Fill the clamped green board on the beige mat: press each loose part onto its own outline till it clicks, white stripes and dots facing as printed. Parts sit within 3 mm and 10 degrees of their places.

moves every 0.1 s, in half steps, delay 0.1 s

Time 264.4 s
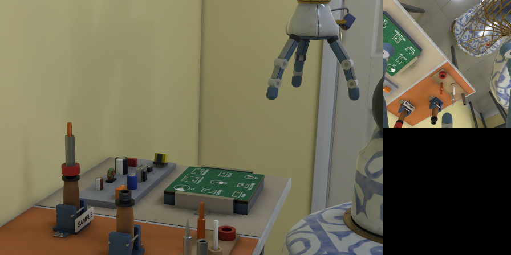C514 R556547517501600499508499400142t500418647i571541647m429541647e616465467

hold
B499498500
B498494499
B495487497
B493481496
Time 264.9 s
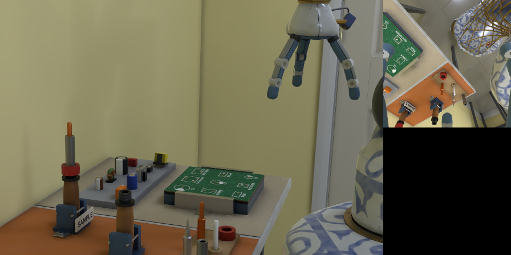C514 R557547519501600499508499400142t500418647i571541647m429541647e617465469

B490475495
B489470494
B487465492
B485462492
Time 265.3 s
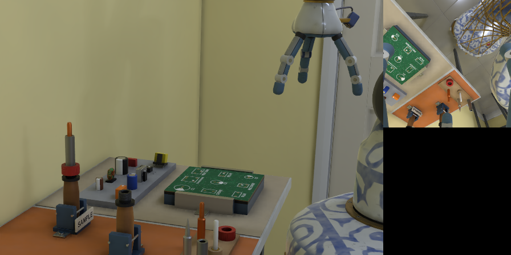C514 R562547533501600499506499400142t500418647i571541647m429541647e621465481

B484459492
B484457491
B484457490
B484458491
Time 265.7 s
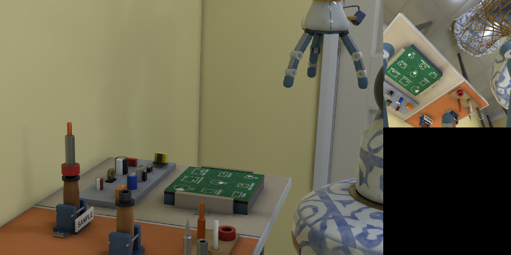C514 R569547552501600499504499400142t500418647i571541647m429541647e627465498

B484459492
B485461492
B486465492
B488469494
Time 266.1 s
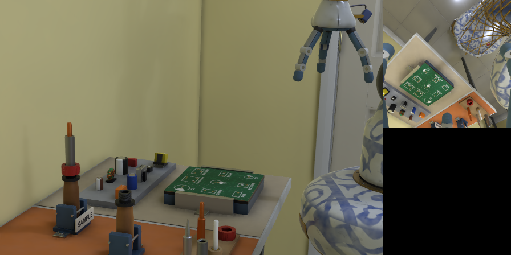C514 R577547569501600499501499400142t500418647i571541647m429541647e634465514

B490474495
B493480496
B495487497
B497493498
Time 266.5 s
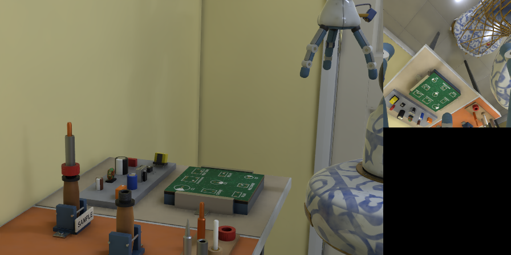C514 R581547578500600499500499400142t500418647i571541647m429541647e637465522

hold
hold
hold
hold
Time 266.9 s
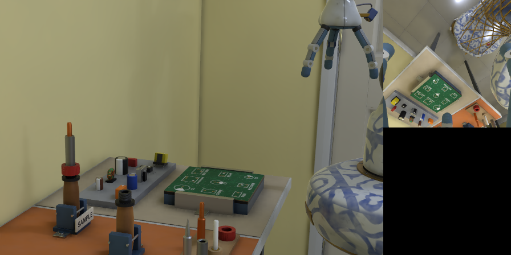C514 R581547579501600499500499400142t500418647i571541647m429541647e638465524

R498500500
R490504502500506500500t500506500i495497500m505497500
R476510505500512498500t500512500i490494500m510494500
R456518510500524496500t500511500i490494500m510494500
R436528514498534496500t500509499i491495499m509495499
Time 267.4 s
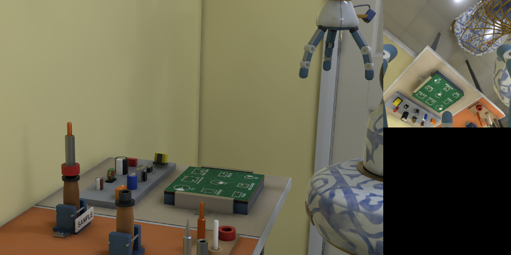C514 R578548579501600499494499400130t500427647i563536647m437536647e631463526

R417536519498544496500t500506500i491495500m509495500e402480546
R403542524498552494500t500505500i490495500m510495500e415500575
R389548524496560494500t500506500i490494500m510494500e428526605
R379556526494564494500t500507500i490494500m510494500
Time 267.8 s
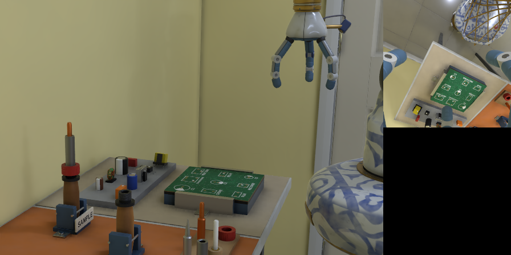C514 R564555583505600496466498406110t500434647i554531647m446531647e616461535

R369562529494570494500t500508500i490494500m510494500
R365564529494574496500t500508500i490494500m510494500
R365566531492574496500t500508500i490494500m510494500
R367568531492572498500t500508500i490494500m510494500
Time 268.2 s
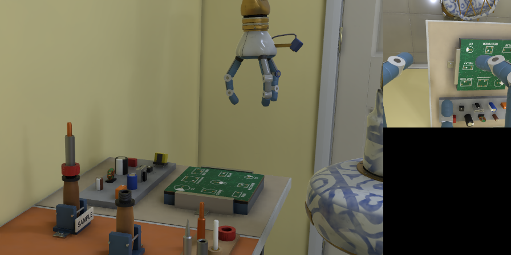C514 R534568589506599487421497439083t500445647i540523647m460523647e593476563

R369570529492570500500t500509500i490494500m510494500e413596571
R377566527492568500500t500510500i495497500m505497500e424600561
R389562526492564502500t500512500i496498500m504498500e434598548
R399560524494558504500t500512500e439588532
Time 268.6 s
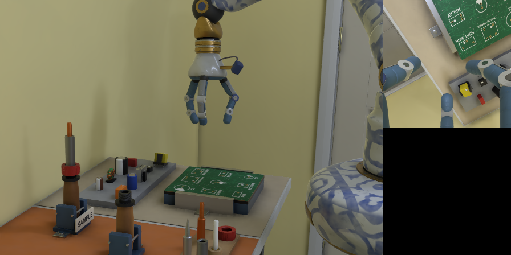C514 R510580594501598480402497478062t500455647i531518647m469518647e579492573

R415556519494550504500t500511497i483491494m517491494
R431550517496540504500t500502500i499500500m501500500
R450542512498528504500t500501500
R470534507498518502500
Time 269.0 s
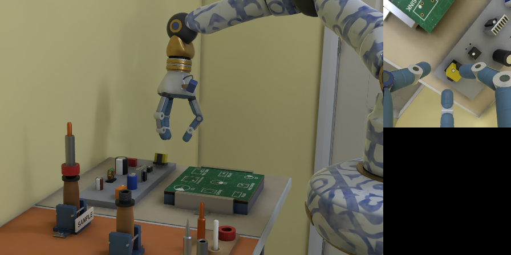C514 R490593598492597477401496516043t500466646i523514645m477514645e564510577

R486524503498510502500
R496516502
Ri501500500m499500500
hold
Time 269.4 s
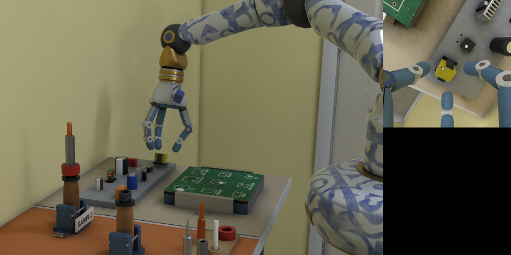C514 R487597598490597476403495523050t500467646i529517647m471517647e563513578

hold
R500506498502500500500t500502501i497498500m503498500
R500514498t500504501i495497500m505497500
R500518496t500505500
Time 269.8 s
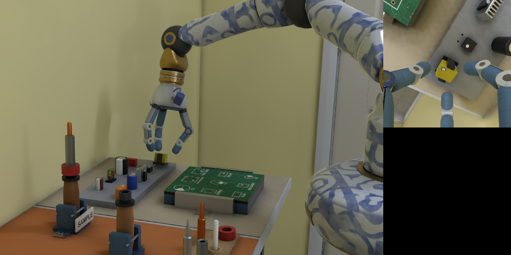C514 R487599598489597477403495523046t500468647i527516647m473516647e563513578

R500520496t500506500i495497500m505497500
R498516496502500500500t500506500i495497500m505497500
R498510498t500505500i495497500m505497500
Rt500506500i495497500m505497500
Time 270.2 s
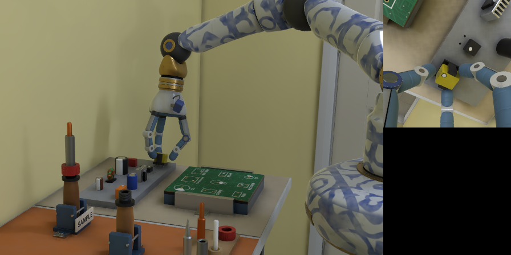C514 R487602597490597478403495523034t500475647i522513647m478513647e563514578

Rt500506500i495497500m505497500
R500500500t500506500i499499500m501500500
Rt500501499i498499499m502499499
Rt500516492i479488488m520488489
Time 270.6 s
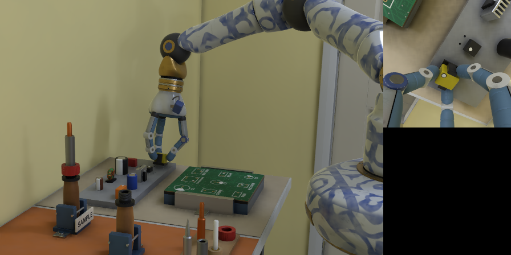C514 R487602597490597478403495523028t500480648i520512648m481511647e563514578

Rt500529482i463478471m536479472
R500498500t500538472i455474455m543474457
R502494500i457474456m541474458
R502488502i457475457m540474460
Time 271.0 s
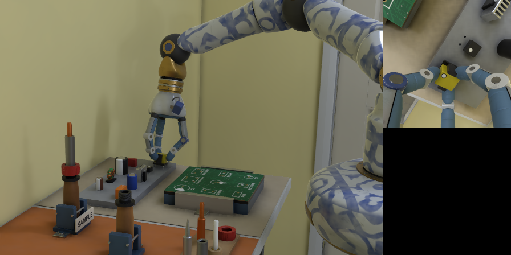C514 R487602597490597478403495522021t500482646i517510646m485511645e563514578

R502482502
R502478502i458474457
R502474502500500500500i458475457m541475458
hold
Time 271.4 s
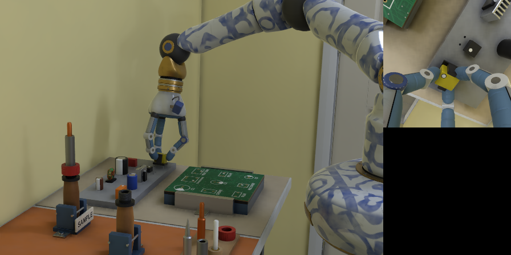C514 R487602597490597478403495522021t500482646i516510646m485511646e563514578

R502474502
hold
hold
hold
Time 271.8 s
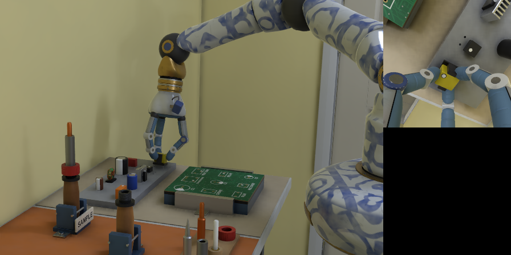C514 R487602597490597478403495522021t500482646i516510646m485511646e563514578

hold
hold
hold
hold
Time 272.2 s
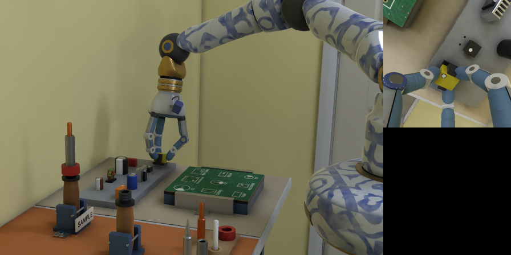C514 R487602597490597478403495522021t500482646i516510646m485511646e563514578

hold
hold
hold
hold
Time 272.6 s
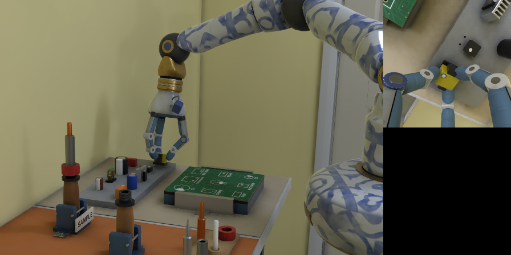C514 R487602597490597478403495522021t500482646i516510646m485511646e563514578

hold
hold
hold
hold
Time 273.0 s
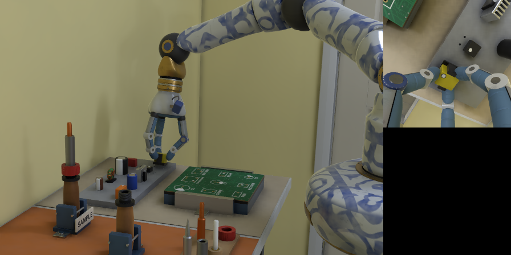C514 R487602597490597478403495522021t500482646i516510646m485511646e563514578

hold
hold
hold
hold
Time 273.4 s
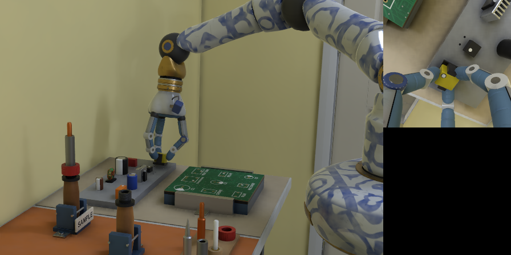C514 R487602597490597478403495522021t500482646i516510646m485511646e563514578

hold
hold
hold
hold
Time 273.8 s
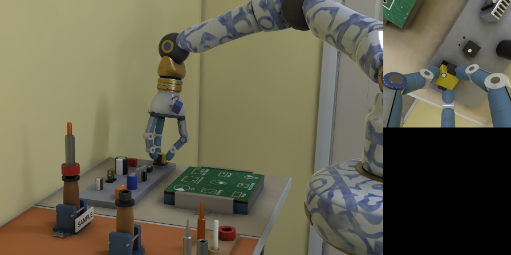C514 R486602597490597478403495522021t500481646i517510646m486510645e563514578

hold
hold
hold
hold
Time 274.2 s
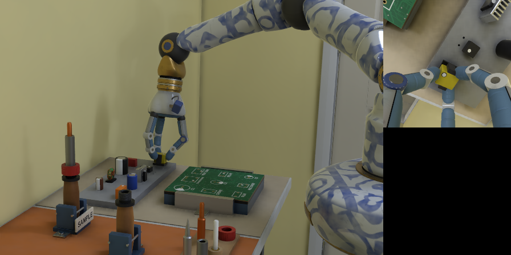C514 R486602597490597478403495522021t500482646i517510646m486511646e563513578

hold
hold
hold
hold
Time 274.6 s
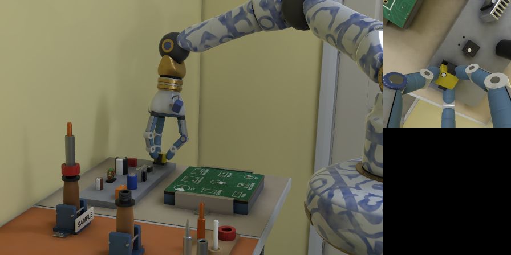C514 R487602597490597478403495522021t500481646i517510646m486511646e563514578

hold
hold
hold
hold
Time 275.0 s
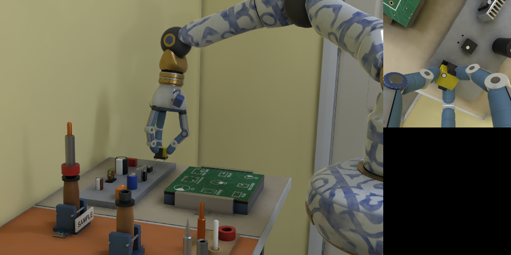C514 R487599598490597478403495522021t500482645i517510646m486511645e563512578

hold
hold
R506484488
R513468474502502498500
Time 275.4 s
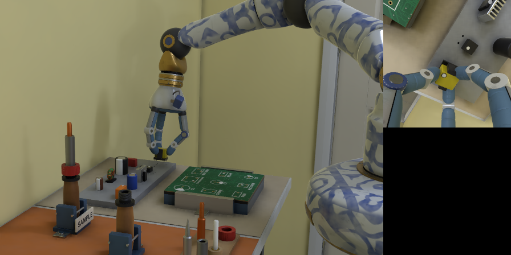C514 R487598597490597478403495522021t500482645i517510646m486511645e564511578

R522450453506504498500e534440491
R528442435508504496500e541426482
R535448423510504494500
R539464413510506494500
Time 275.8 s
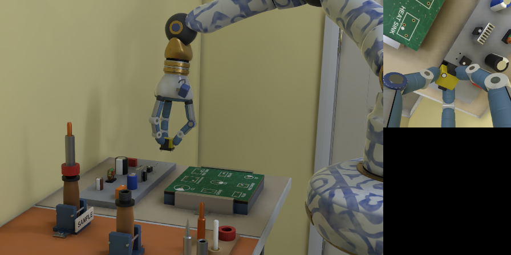C514 R492589587491598483403496525021t500482645i517510646m486511645e569501576

R541492410510506494500
R541518414508506494500
R535536423506506494500
R528542437506504496500
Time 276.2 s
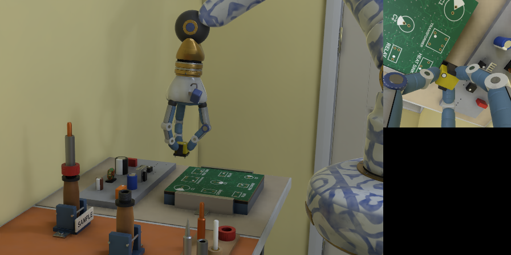C514 R501589569495599491404497529021t500482645i517510646m486511645e574486568

R519536459504502496500
R511528476
hold
R500504498500500500500
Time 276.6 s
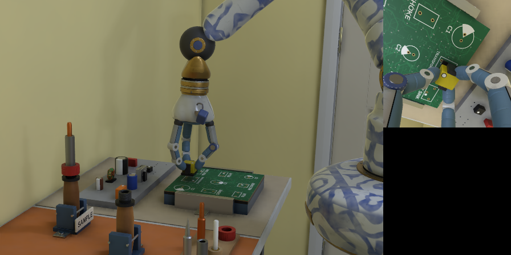C514 R505597562497600494405499530021t500482645i517510646m486511645e571484565

hold
hold
R502500502
R502502504
R502502504498502498500
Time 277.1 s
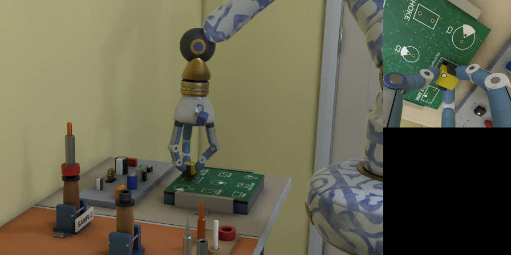C514 R505597562497600494405499530021t500482645i517510646m486511645e571484565

R502502504
R502504502e504510510
R502506500e506512512
R500510500e500512510
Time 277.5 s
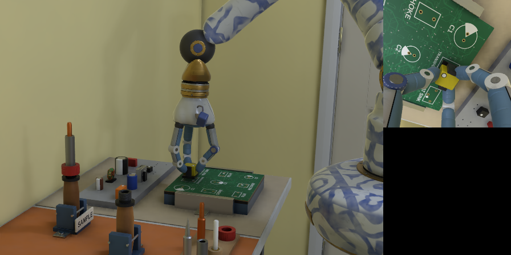C514 R505598562498600493405500531021t500482645i517510646m486511645e572487567

R500514500
R500522500
R500530500
R500532500
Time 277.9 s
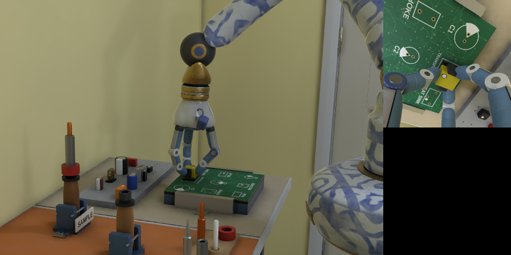C514 R505599562497600493405499531021t500482645i517510646m486511645e571487568

hold
R500518500
R500506500t500536475i457475459m539474460
R500504500
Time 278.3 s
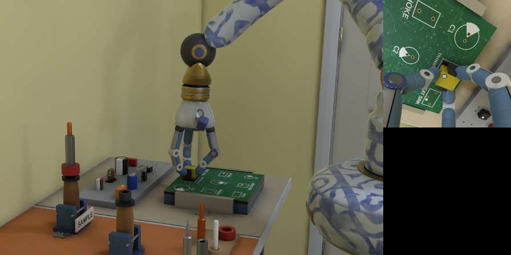C514 R505599562497600493405500532021t500482645i517510645m486511645e571488568

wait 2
R500504500t500520490i474485484m524485484
Rt500501500i499500500m501500500
R500502500t500499500i501500500m499500500
Rt500499500i501500500m499501500
R500502500t500499499i501500499m499500499
R500498500t500498499i501501499m499501499
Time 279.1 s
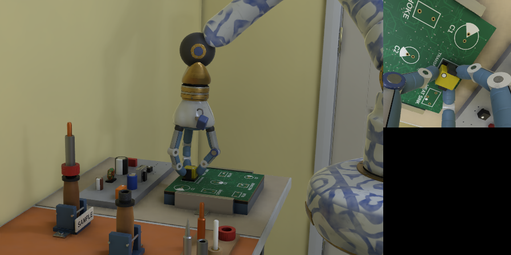C514 R505599562497600493405500531026t500479646i520511646m484512645e571488568

R500492500t500493500i505503500m493503501
R498482500t500492501i506504501m491503502
R488470506t500495501i505503501
R472466513502500500500t500498501m496500501
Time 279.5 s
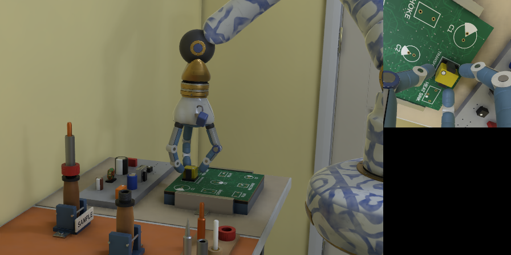C514 R504596563497600493405500531041t500472646i525514646m476515647e572486567

R447470524504498498500
R425478535
R408488545504498498500
R402498550506498498500
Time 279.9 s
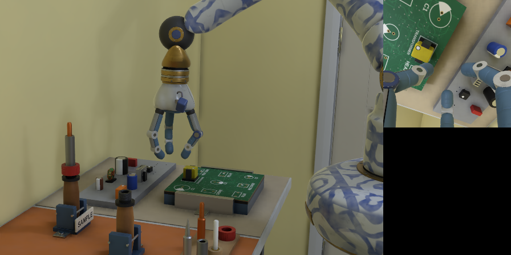C514 R490591570499600495405501530042t500471647i526515647m475515647e563493568

R400504548506498498500e422576501
R404506544506498500500e424580495
R421514537506498500500
R441520528506498500500
